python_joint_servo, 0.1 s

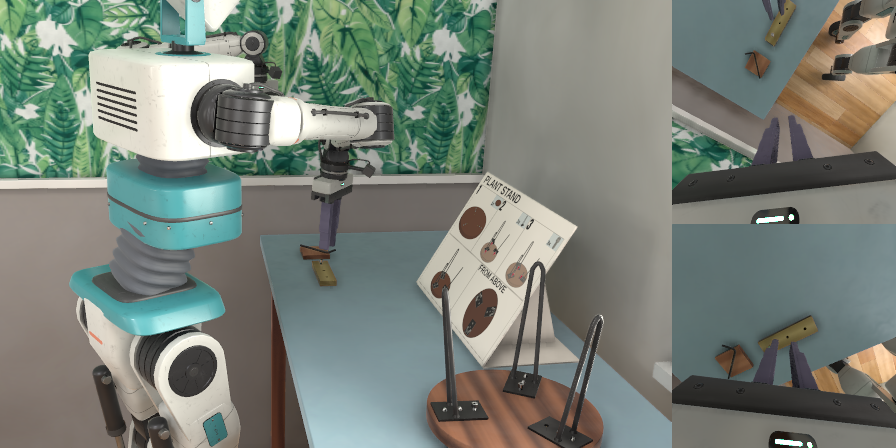R joints 84 -2 -104 65 -86 72 131, 479 61 84, -4 6 -100, -91 -42 1, 21. L joints 100 62 -88 104 97 -99 145, 440 319 281, 0 0 -100, -98 -20 0, 18. Torso joints 396. Base. Camera -637 -1308 666, 61 74 -29, 77 -63 3
right.servo_j([1.462, -0.029, -1.822, 1.128, -1.505, 1.262, 2.294])
right.gripper.move(0.021)
left.servo_j([1.737, 1.084, -1.528, 1.820, 1.695, -1.736, 2.525])
left.gripper.move(0.018)
torso.move(0.396)
base.move(0.000, 0.000, 0.000)

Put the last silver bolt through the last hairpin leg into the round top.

right.servo_j([1.406, -0.176, -1.819, 0.890, -1.500, 1.265, 2.094])
left.servo_j([1.737, 1.085, -1.528, 1.821, 1.696, -1.736, 2.525])
